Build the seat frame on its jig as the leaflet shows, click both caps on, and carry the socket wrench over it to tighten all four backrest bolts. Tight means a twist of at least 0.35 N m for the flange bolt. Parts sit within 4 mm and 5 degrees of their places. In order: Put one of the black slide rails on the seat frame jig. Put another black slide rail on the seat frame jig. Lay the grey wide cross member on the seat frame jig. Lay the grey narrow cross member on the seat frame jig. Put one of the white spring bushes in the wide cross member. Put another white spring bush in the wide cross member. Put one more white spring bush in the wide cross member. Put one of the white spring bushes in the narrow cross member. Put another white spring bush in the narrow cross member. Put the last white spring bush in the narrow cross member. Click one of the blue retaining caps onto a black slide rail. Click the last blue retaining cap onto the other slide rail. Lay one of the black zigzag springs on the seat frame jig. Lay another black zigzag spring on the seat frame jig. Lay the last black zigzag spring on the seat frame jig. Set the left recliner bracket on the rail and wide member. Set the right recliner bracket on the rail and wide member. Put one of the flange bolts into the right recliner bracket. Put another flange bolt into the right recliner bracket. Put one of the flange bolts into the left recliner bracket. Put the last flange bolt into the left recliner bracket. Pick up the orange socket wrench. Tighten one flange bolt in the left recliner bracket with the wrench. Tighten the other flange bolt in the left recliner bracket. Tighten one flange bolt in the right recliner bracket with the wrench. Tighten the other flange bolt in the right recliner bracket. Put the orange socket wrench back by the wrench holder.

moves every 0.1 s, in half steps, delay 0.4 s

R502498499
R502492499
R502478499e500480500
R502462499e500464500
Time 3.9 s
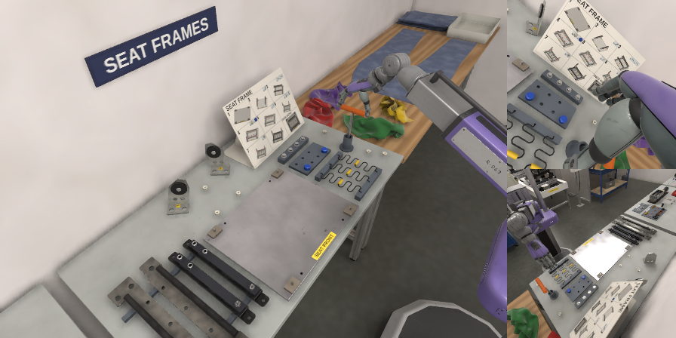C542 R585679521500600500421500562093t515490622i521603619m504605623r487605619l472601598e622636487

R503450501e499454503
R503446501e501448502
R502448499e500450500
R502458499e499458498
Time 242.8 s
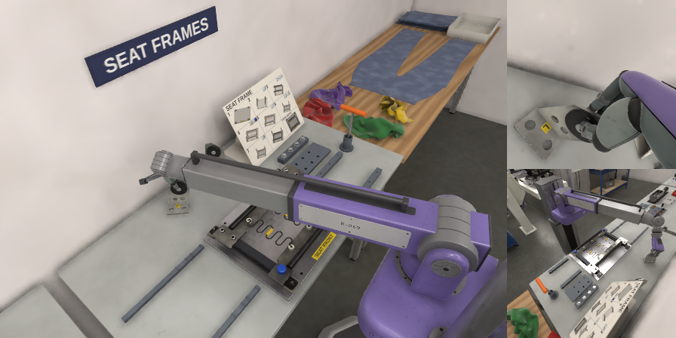C542 R418722471514599504468500595006t516538621i520561622m503558623r488556620l472557607e446670433

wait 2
R505470497500496500500
R510446492500490500500
R520436482500476500500
R528446471500462500500t505543469m501484492r500495498
R533460464500454500500
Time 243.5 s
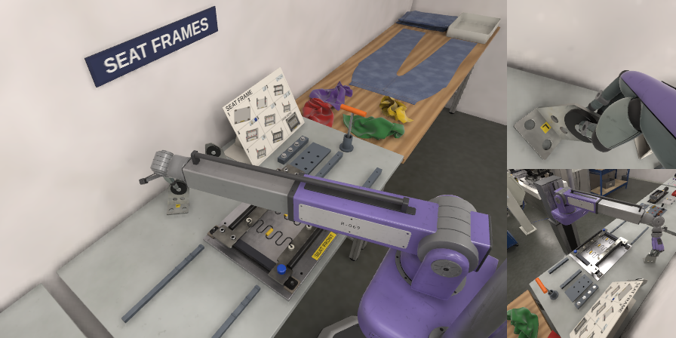C542 R418722471514599504468500595006t517538621i521561622m504557623r488554619l472556607e446670433

R534470463500450500500
R534480463498450501500
R535482465498452501500
R534482463498450501500
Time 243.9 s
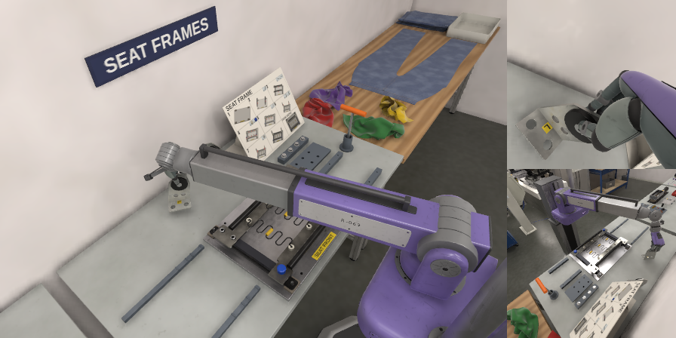C542 R421711467513599507450500587006t518538621i521561622m506557623r488553619l472556607e453661431

R534482463500450500500t503543469m497483491
R535482465498450501500
R535482465498452501500
R535482465498452501500
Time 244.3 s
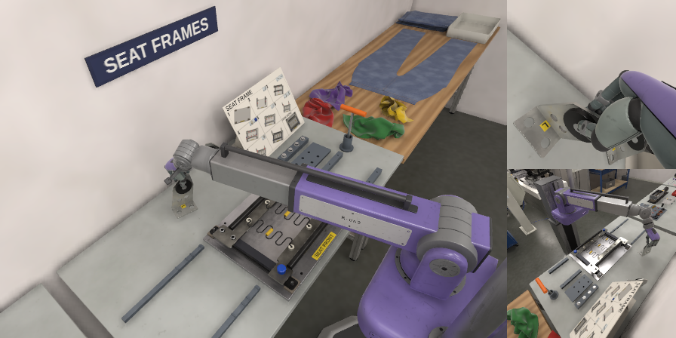C542 R428708459510599511424501564006t518538621i522560622m508557623r488553619l472556607e468658428

R534482463498452501500
R535482465498450501500t502543470m500484491
R534482463498450501500
R534482463497450499500
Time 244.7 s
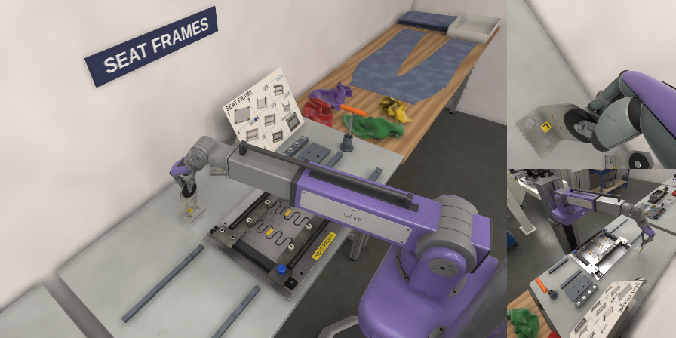C542 R433706453506599514408500538006t518538621i521561622m505557623r488553619l472556607e480656427

R535482465499452498500
R535482465499450498500
R535484465497450499500
R535484465497450499500
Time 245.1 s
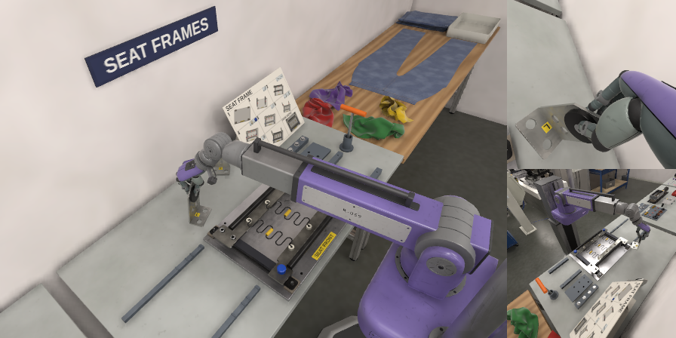C542 R441703444500599515400500500006t517538621i521561622m503556623r488553619l472556607e490654428

R535482465497450499500
R534482463497450499500
R533482464497450499500
R534484463499450498500t502542470r501495498
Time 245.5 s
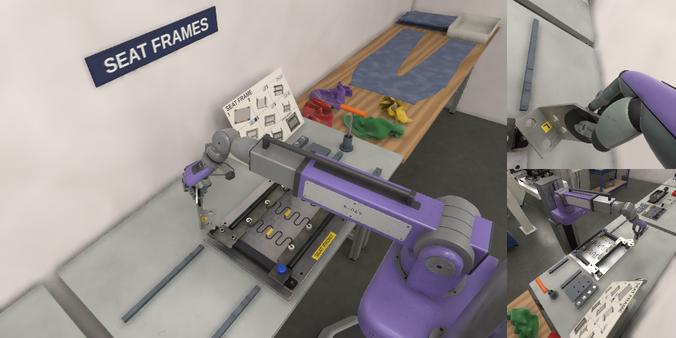C542 R446701438496599515405501470006t517538621i521561622m503556623r488553619l472556607e495652429

R535484465499452498500
R534488466497452499500
R531494469497456499500
R525508475499464498500
